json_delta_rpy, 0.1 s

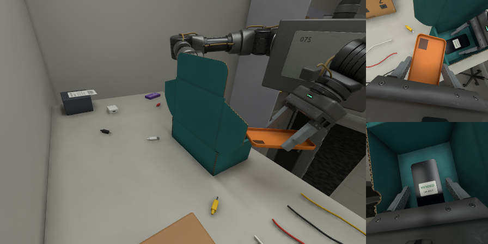R 509 -139 823, 6 51 -86, 99 -11 0, 90. L 495 60 952, 39 -34 -86, -64 -77 1, 75. Base. Camera 914 165 1159, -59 -66 -47, -76 64 6

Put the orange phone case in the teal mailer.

{"right": {"position": {"x": -0.2, "y": 0.0, "z": 23.5}}, "left": {"position": {"x": 1.2, "y": -18.3, "z": -2.7}, "rotation": {"roll": 0.0, "pitch": 0.0, "yaw": -5.1}, "grip": 0.59}}
